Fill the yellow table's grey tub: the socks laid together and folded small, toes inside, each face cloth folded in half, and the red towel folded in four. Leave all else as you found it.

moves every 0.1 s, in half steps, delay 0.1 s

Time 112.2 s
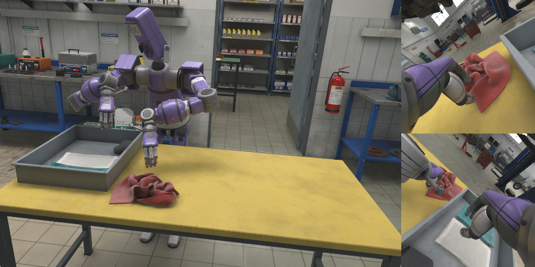C520 R400620590500600495512495401033t515522624i521571625m504571625r488571621e342609656 L448652555506596473483528594033t515477624i521429625m504430625r487429622e511591607

L496546495
L499538498
L503524500
L500508500
hold
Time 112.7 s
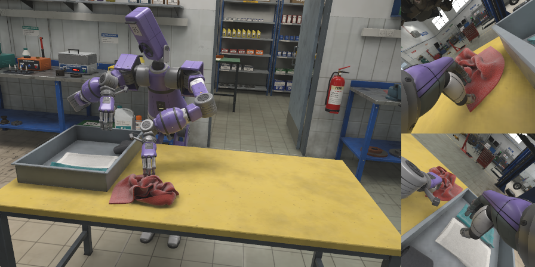C520 R400620591500600495512495401033t515522624i521571625m504571625r488571621e342609656 L447660554505596471483529594031t515476624i521429625m504430625r487429622e509594607

hold
L497506512503496500500t501502501
L492506523506492501500t501503501
L490506530508490501500
R500500500 L488506531511490502500t501505501
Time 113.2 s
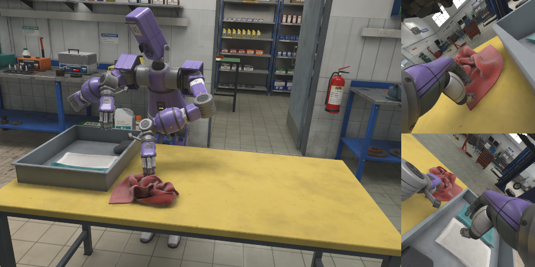C520 R400621590500600495512495401033t515522624i521571625m504571625r488571621e342609656 L446661558505597475479526594030t515474624i521429625m504429625r487429622e508595607

L490508530515488504500t501506501
L492508526519486506500t501507502e488500497
L494510525525484506500t500508502e490498497
L494510522526484508500e492500499
L496510515518490504500t500507501
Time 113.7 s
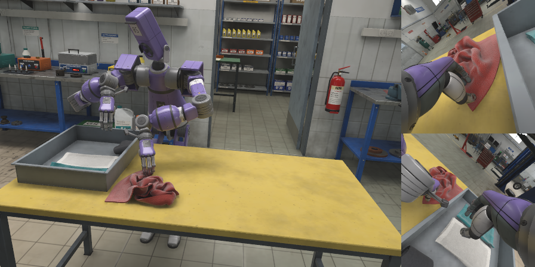C520 R400620591500600495512495401033t515522624i521571625m504571625r488571621e342609656 L444661565502600492465508593034t515477625i521428625m504429625r487429622e506595607

hold
Lt500504500
hold
Lt499502500i500502501
L501510504501502502500t499502499i500502500
L501510504492510503500t499501499m501500501
L499508506482520503500
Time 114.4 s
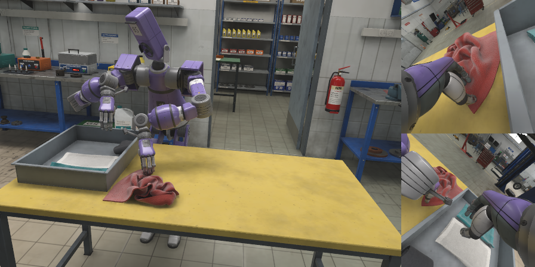C520 R400621591501600495512495401033t515522624i521571625m504571625r488571621e342609656 L444661565501600493465507593035t515480625i521429626m504430625r487429622e506595607

L496504508476526505500t499500500i501501500
L498504507476526505500t500496500i500503500m500501500r500504500
L499504508476526505500t501489498i500506499m500503499r500506500
L500504507478528507500t501484497i499509498m500505499
L499502508479530508500t500491498i500506498r500504500e540500513
